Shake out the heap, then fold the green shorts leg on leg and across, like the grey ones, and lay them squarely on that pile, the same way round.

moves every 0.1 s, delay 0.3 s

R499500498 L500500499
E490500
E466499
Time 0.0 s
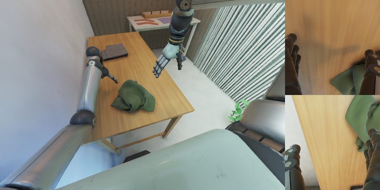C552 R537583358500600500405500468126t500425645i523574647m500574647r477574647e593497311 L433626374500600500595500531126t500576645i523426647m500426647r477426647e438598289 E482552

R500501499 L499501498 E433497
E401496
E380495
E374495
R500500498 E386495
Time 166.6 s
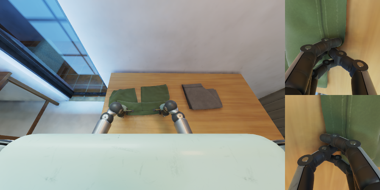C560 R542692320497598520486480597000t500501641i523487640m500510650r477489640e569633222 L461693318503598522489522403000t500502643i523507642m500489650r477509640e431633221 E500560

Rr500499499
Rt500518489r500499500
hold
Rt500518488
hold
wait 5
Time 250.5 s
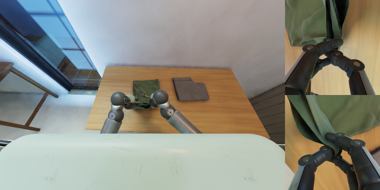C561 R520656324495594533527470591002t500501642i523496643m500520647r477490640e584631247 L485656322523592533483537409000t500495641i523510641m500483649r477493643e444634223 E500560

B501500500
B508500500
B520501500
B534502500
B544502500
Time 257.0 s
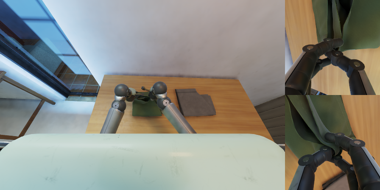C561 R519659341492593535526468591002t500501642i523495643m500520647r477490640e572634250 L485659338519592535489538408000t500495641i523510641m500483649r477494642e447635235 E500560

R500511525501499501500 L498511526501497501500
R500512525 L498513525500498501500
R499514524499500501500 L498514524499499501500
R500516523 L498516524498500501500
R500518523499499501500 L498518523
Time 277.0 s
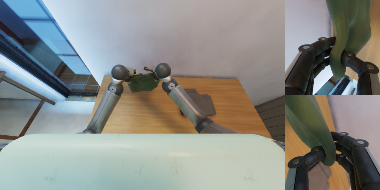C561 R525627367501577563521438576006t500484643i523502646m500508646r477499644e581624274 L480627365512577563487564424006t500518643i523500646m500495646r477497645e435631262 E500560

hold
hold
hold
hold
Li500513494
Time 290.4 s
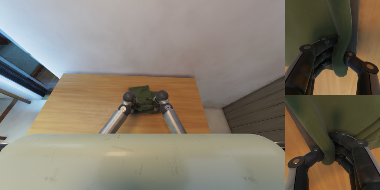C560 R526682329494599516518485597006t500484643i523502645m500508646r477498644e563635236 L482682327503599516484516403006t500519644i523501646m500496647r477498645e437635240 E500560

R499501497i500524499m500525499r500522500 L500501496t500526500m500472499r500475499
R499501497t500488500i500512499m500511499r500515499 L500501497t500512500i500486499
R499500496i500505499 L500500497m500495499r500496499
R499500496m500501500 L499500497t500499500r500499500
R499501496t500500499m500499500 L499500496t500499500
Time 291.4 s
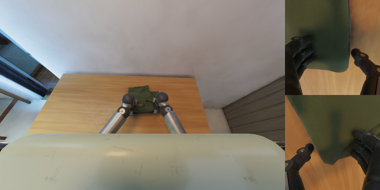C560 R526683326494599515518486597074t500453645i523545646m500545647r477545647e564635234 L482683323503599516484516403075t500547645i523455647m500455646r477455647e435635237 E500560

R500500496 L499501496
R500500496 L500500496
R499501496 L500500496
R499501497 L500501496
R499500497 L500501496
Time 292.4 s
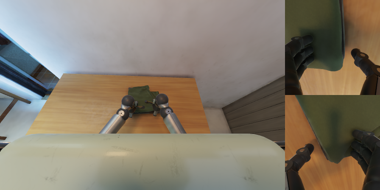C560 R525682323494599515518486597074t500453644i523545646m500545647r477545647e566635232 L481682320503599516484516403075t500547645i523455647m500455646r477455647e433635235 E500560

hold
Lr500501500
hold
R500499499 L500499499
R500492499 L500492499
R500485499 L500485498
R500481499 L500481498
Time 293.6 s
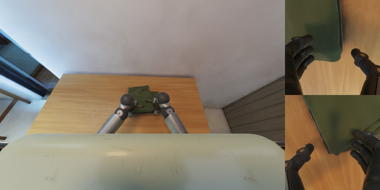C560 R525675321494599516518486597074t500453644i523545646m500545647r477545647e567635232 L481675319503599516484516403075t500547645i523455647m500455646r477455647e430634236 E500560

R504485497503498499500 L495485497503498500500
R510486496504496498500 L489486496504497500500
R517486495505496497500 L482487496504497499500
R523486494505496497500 L476487496505496499500
R529487493505496497500 L469487495505496500500
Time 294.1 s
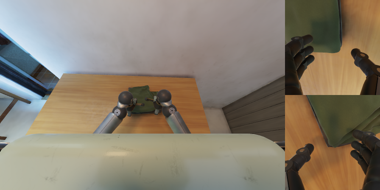C560 R526665320495598518516483597074t500453644i523545646m500545647r477545647e570635234 L480665318502598518485518403075t500547645i523455647m500455646r477455647e427634238 E500560

R533488493505496497500 L464488495505496500500
R538488493505495497500 L460489495505497499500
R541489492505496497500 L456489495505497500500
R544489492505496497500 L453490495505496500500
R543490492504496497500 L455491496504496500500
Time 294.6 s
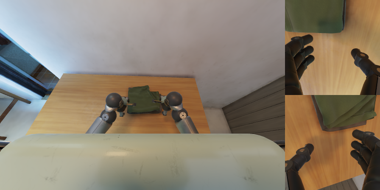C560 R540658318498596527507474596074t500453644i523545646m500545647r477545647e578633226 L466658316502596527492527404075t500547645i523455647m500455646r477455647e418631230 E500560

R527495495503498498500 L472495497e506499486
R509499498 L490499499501499501500e496498498
Le493499501
hold
hold
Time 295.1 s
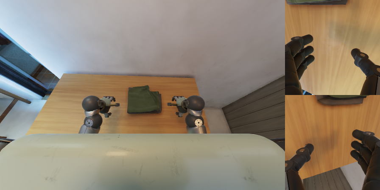C560 R560652315499594534500466594074t500453644i523545646m500545647r477545647e570631212 L444652314502594534498534406075t500547645i523455647m500455646r477455647e423630215 E500560

R500501499
hold
hold
hold
hold
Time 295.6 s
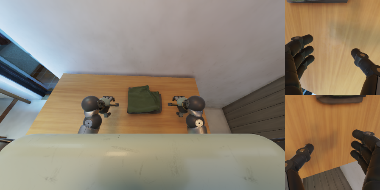C560 R561652315500594534499466594074t500453644i523545646m500545647r477545647e571631212 L444652314501594534498534406075t500547645i523455647m500455646r477455647e421629214 E500560

hold
hold
hold
hold
hold
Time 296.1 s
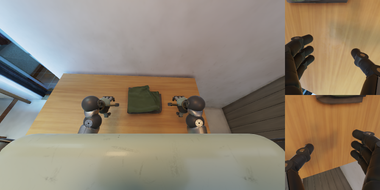C560 R561652315500594534499466594074t500453644i523545646m500545647r477545647e571631212 L444652314501594534498534406075t500547645i523455647m500455646r477455647e421629214 E500560

hold
hold
hold
hold
hold
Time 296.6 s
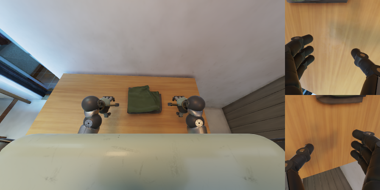C560 R561652315500594534499466594074t500453644i523545646m500545647r477545647e571631212 L444652314501594534498534406075t500547645i523455647m500455646r477455647e421629215 E500560

done
